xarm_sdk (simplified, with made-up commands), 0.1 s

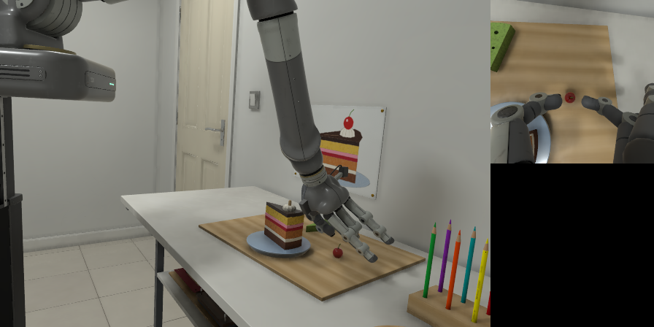R 723 99 64, 48 20 -85, 46 -89 5, 32, tips 0 -29 158, 30 125 157, 0 26 161, -30 123 158. Base. Camera 403 -747 365, 8 99 -15, 100 -8 6
arm.set_servo_cartesian([723.1, 99.2, 64.3, 176.6, -31.4, 29.3])
arm.set_gripper_position(176)
arm.move_thumb(0.0, -28.9, 158.0)
arm.move_index(30.3, 124.5, 156.9)
arm.move_middle(0.0, 26.0, 160.5)
arm.move_ring(-30.3, 123.5, 158.2)
base.move(0.0, 0.0, 0.0)

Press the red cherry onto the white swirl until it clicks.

arm.set_servo_cartesian([722.4, 99.1, 53.2, 176.4, -31.6, 29.4])
arm.set_gripper_position(177)
arm.move_thumb(0.0, -28.8, 158.1)
arm.move_index(30.3, 124.2, 157.1)
arm.move_middle(0.0, 26.1, 160.5)
arm.move_ring(-30.3, 124.8, 157.2)
base.move(-0.1, 0.0, 0.0)
